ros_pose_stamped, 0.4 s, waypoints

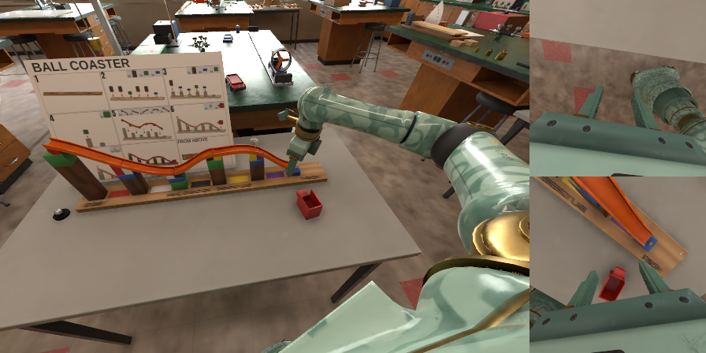R 510 -352 902, 13 7 -99, 50 -87 1, 72. L 396 333 961, 1 -1 -100, -43 -90 0, 50. Base. Head -29 46. Camera 153 -40 1331, 60 -34 -72, -49 -87 0
right_pose: {position: {x: 0.5096, y: -0.3522, z: 0.9018}, orientation: {x: -0.963, y: -0.258, z: -0.070, w: 0.015}}
right_gripper: {position: 0.0723}
left_pose: {position: {x: 0.3959, y: 0.3333, z: 0.9608}, orientation: {x: 0.976, y: -0.219, z: 0.005, w: 0.002}}
left_gripper: {position: 0.0505}
base: {forward: 0.0000, left: 0.0000, turn_left: 0.000}
head: {pan: -0.514, tilt: 0.806}

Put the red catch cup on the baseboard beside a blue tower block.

right_pose: {position: {x: 0.4732, y: -0.3564, z: 0.8876}, orientation: {x: -0.992, y: -0.116, z: -0.040, w: 0.001}}
left_pose: {position: {x: 0.3960, y: 0.3334, z: 0.9608}, orientation: {x: 0.976, y: -0.219, z: 0.005, w: 0.002}}
base: {forward: -0.0001, left: -0.0001, turn_left: 0.000}
